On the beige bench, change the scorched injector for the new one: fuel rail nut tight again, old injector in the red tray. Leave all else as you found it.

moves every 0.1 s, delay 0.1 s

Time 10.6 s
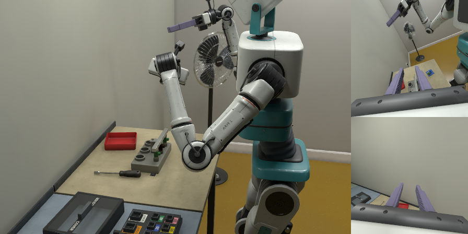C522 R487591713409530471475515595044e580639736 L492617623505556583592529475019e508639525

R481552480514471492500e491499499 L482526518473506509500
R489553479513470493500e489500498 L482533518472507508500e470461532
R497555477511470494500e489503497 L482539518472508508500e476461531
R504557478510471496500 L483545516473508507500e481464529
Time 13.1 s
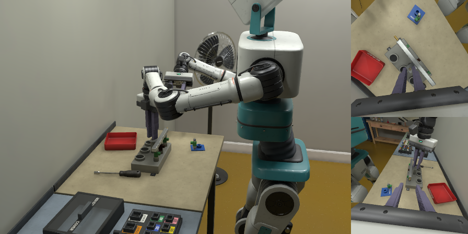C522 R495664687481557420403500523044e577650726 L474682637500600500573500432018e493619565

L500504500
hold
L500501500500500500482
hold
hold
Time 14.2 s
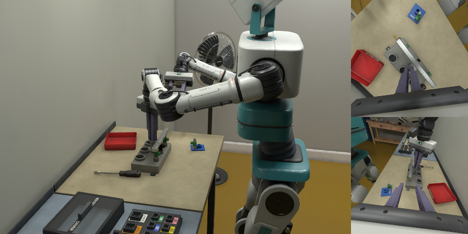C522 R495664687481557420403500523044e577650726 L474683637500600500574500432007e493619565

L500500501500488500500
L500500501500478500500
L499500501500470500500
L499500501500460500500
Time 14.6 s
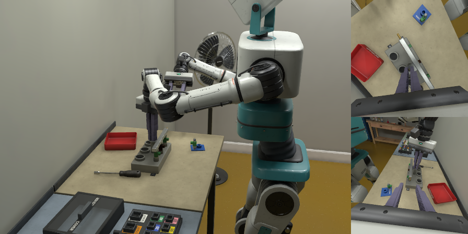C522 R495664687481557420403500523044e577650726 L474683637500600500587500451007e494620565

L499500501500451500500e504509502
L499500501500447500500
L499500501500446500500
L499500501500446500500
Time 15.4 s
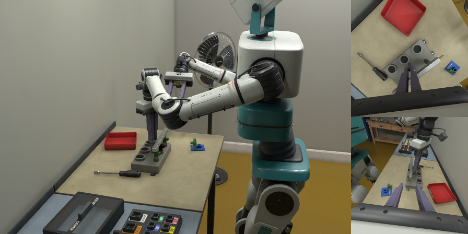C522 R495664686481557420403500523044e577650726 L474683637500600500552500585007e497629567

L499500501500446500500e501501502
L499499501499446500500
L499499500499446500500e500499501
L499499500500446500500
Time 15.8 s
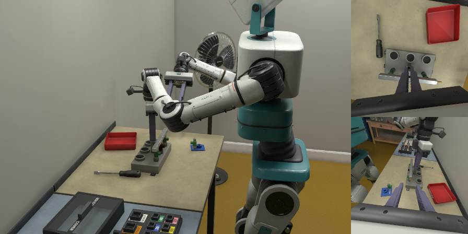C522 R495664687481557420403500523044e577650726 L474683637500600500474500597007e498629567

L499499500500447500500e500499500
L499499500500447500500e499498501
L499499500500450500500
L499499500500468500500
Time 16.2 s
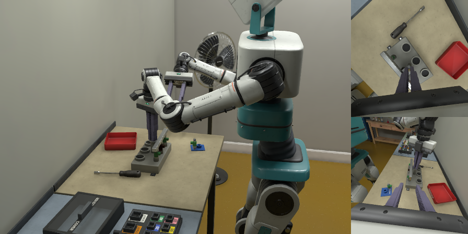C522 R495664687481557420403500523044e577650726 L474683637500600500413500550007e498630567

hold
L499500500500498500500
hold
hold
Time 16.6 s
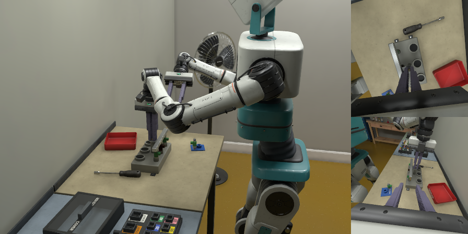C522 R495664687481557420403500523044e577650726 L474683637500600500405500532007e499631568

L499500500500501500510
L499500500500501500507
hold
hold
L500500500500504500500
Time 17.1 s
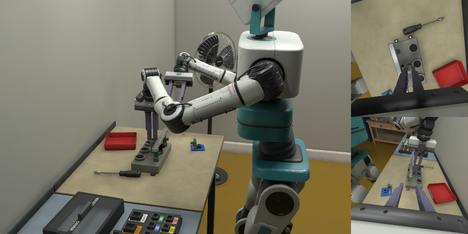C522 R495664687481557420403500523044e577650726 L474683637500600500405500532014e499631568

L501500500500524500500
L501500500500546500500
L500500500500557500500
L500500500500558500500
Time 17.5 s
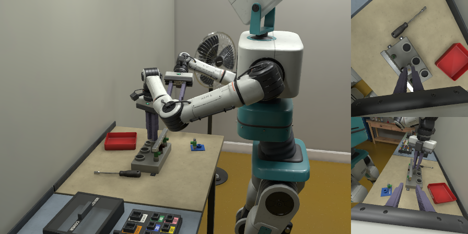C522 R495664687481557420403500523044e577650726 L474683637500600500429500571014e497629567

L499500500500558500500
L500500500500558500500
L500500500500558500500
L500499500500558500500
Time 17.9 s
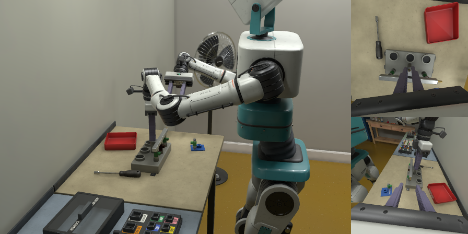C522 R495664687481557420403500523044e577650726 L474683637500600500520500598014e494622566

L500500499500558500500
L500500500501558500500
L500500500500558500500e498495498
L500499500500558500500
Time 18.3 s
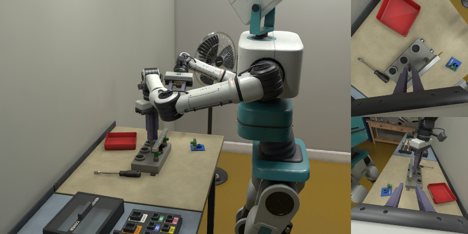C522 R495664687481557420403500523044e577650726 L474683637500600500588500548014e493619565

L501500500500558499500
L500500500500558500500
L500500500500558500500
L500500500500558500500
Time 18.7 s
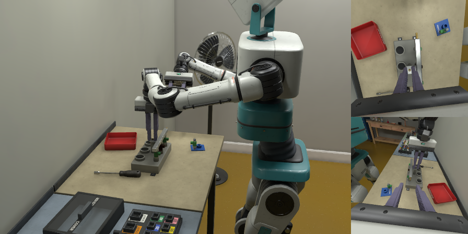C522 R495664687481557420403500523044e577650726 L474683637500600500593500464014e492615564

L499500500500558500500
L500500500500558500500
L500500500500558500500
L500500500500558500500
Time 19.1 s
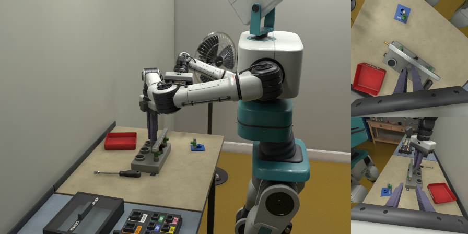C522 R495664687481557420403500523044e577650726 L474683637500600500542500409014e491613564

L500500500500558500500
L500500500500559500500
L500500500500559500500e500499500
L500500500500554500486
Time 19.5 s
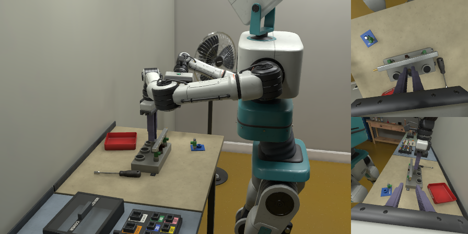C522 R495664687481557420403500523044e577650726 L474683637500600500447500415014e491611564

L500500500499533500500
L500500500499512500500
L500500500500502500500
hold
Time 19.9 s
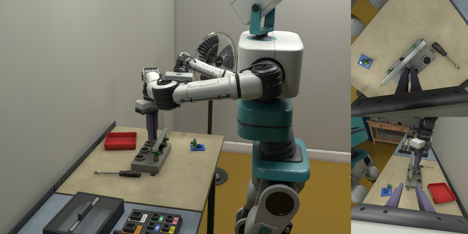C522 R495664687481557420403500523044e577650726 L474683637500600500425500434007e491610564

hold
L500500500500496500500
L500500500500476500500
L500500500500454500500
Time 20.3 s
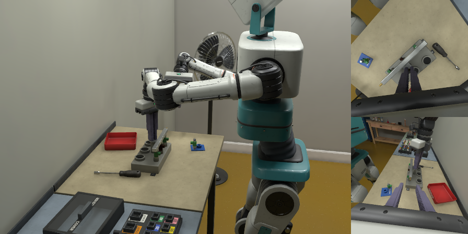C522 R495664687481557420403500523044e577650726 L474683637500600500435500424007e491610564

L500500500500444500500
L500500500500442500500
L500500500500442500500
L500500500500442500500
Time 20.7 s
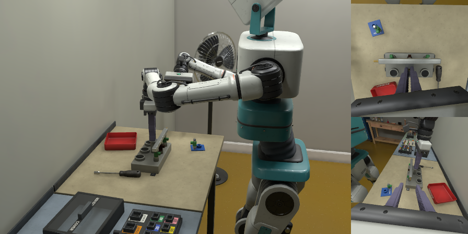C522 R495664687481557420403500523044e577650726 L474683637500600500515500401007e491612564

L500500501500442500500
L500500501500442500500e502508501
L500500501500442500500
L500500501500442500500
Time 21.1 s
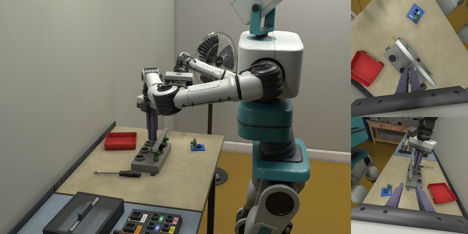C522 R495664686481557420403500523044e577650726 L474683637500600500585500448007e492615564

L500500501500442500500
L500500501500442500500
L499500501500442500500
L499500501500442500500
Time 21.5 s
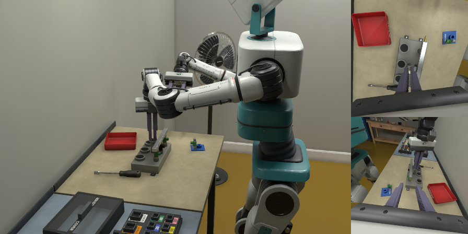C522 R495664687481557420403500523044e577650726 L474683637500600500595500532007e493618564

L499500501500442500500e504511503
L499500501500442500500
L499500501500441500500
L499500501500441500500
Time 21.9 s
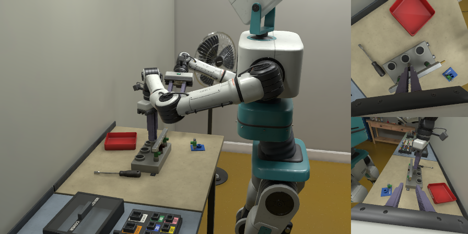C522 R495664687481557420403500523044e577650726 L474683637500600500536500593007e494622565

L499500501500442500500
L499500501500442500500
L499500500500442500500
L499500500500442500500
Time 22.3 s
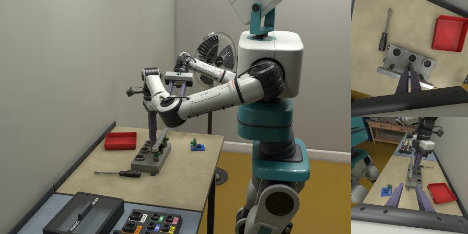C522 R495664687481557420403500523044e577650726 L474683637500600500452500588007e496626566

L499500500500442500500e506512505
L499500500500446500510
L499500500500466500507
L499500500500488500500
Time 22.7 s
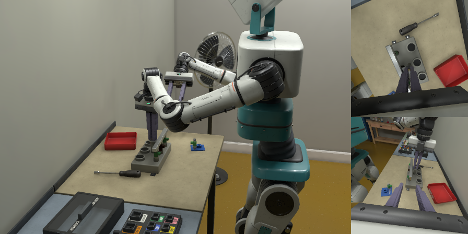C522 R495664687481557420403500523044e577650726 L474683637500600500406500534014e498630567

L500500500500498500500
L500500500500504500500
L500500500500525500500
L500500500500546500500
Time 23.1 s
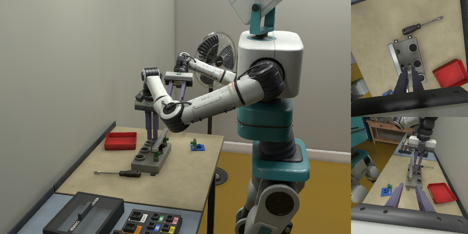C522 R495664687481557420403500523044e577650726 L474683637500600500411500546014e498629567

L500500500500556500500
L500500500500558500500
L500500500500558500500
L500500500500558500500
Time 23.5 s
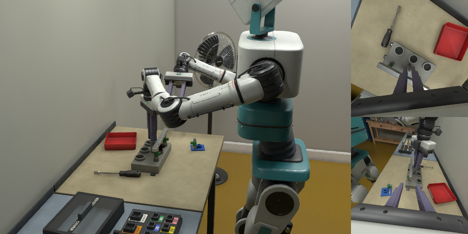C522 R495664687481557420403500523044e577650726 L474683637500600500466500594014e496625566

L500500500500558500500e497493499
L500500500500558500500
L500500500500558500500
L500500500500558500500
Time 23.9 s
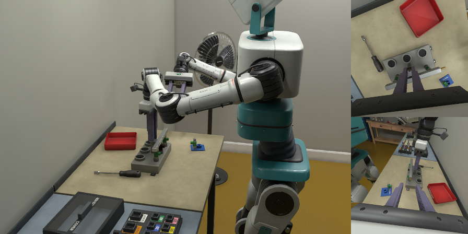C522 R495664687481557420403500523044e577650726 L474683637500600500559500581014e494620565

L501500500500558500500
L500499500500558500500
L500500500500558499500
L500500500500558499500
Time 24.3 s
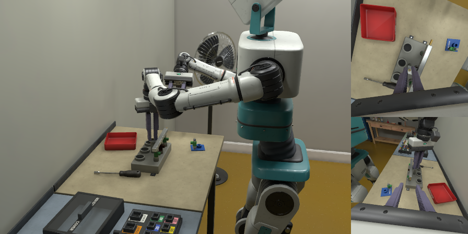C522 R495664687481557420403500523044e577650726 L474682637500600500599500517014e493617564

L500500500500558500500
L500500500500558500500e499496499
L500500501500558500500
L500500500500558500500
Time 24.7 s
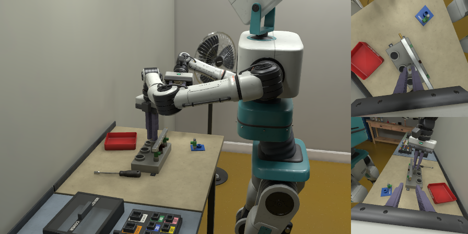C522 R495664687481557420403500523044e577650726 L474683637500600500569500428014e492614564

L500499500500559500500
L500500500500559500500
L500500500500558500500
L500500500500558500500
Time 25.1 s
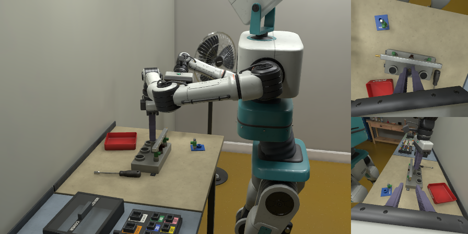C522 R495664687481557420403500523044e577650726 L474683637500600500489500401014e491611564

L500500500500558500500
L500500500500554500500
L500500499500534500500
hold
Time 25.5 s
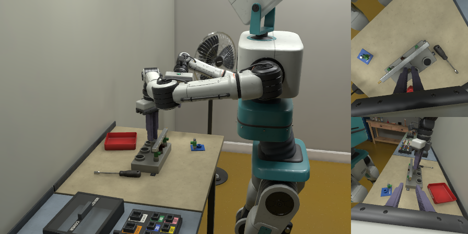C522 R495664687481557420403500523044e577650726 L474683637500600500426500433014e491609564

L500500500
hold
L500500501500500500486
L500500500
hold
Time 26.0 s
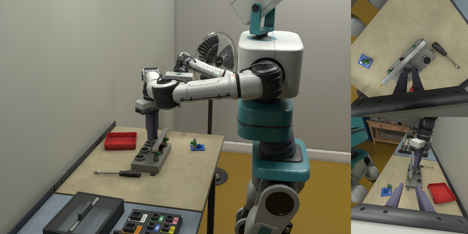C522 R495664687481557420403500523044e577650726 L474683637500600500425500434014e491609564

hold
L500500500500496500500
L500500500500476500500
L500500500499454500500e502507500
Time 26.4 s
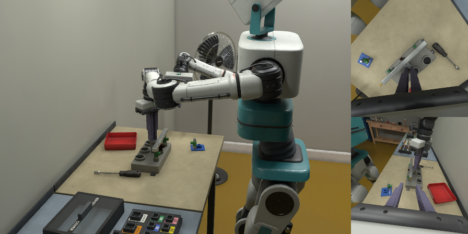C522 R495664687481557420403500523044e577650726 L474683637500600500429500429007e491609564

L500500500500444500500
L500500500500442499500
L500500500500442499500
L500500500500442500500
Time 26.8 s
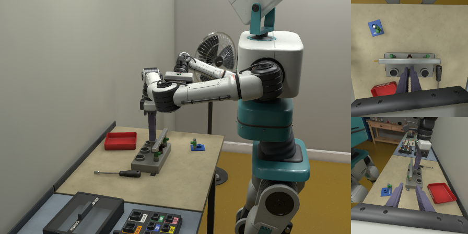C522 R495664687481557420403500523044e577650726 L474683637500600500515500401007e491612564

L500500501500442500500
L500500501500442500500
L500500501500442500500
L500500501500442500500
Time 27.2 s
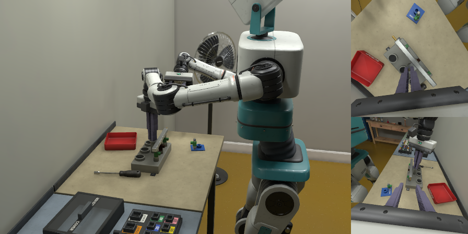C522 R495664686481557420403500523044e577650726 L474683637500600500585500448007e492614564

L500500501500442500500
L500500501501442500500e502509501
L499500501501442500500
L499500501501442500500
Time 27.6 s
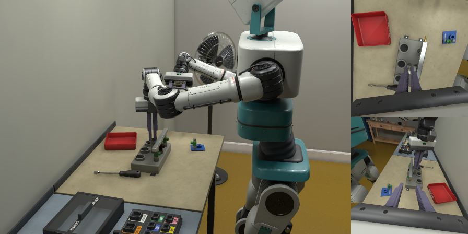C522 R495664687481557420403500523044e577650726 L474682637500600500598500522007e492617565

L499500501500442500500
L499500501500442500500
L499500501500441501500e504511502
L499500501500441501500
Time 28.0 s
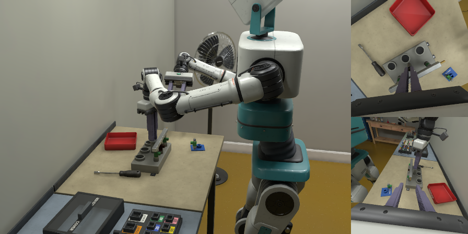C522 R495664687481557420403500523044e577650726 L474682637501600500546500589007e493620565

L499500501500442501500
L499500501500442501500
L499500500500442501500
L499500500500442501500
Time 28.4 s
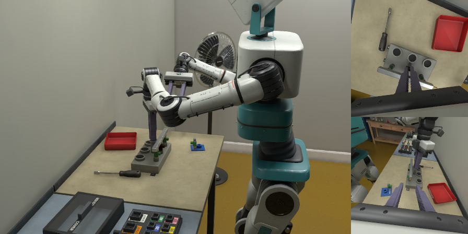C522 R495664687481557420403500523044e577650726 L474682637500600500452500588007e496625566

L499500500500442501500
L499500500500446501510
L499500500500466500507
L499500500500488500500
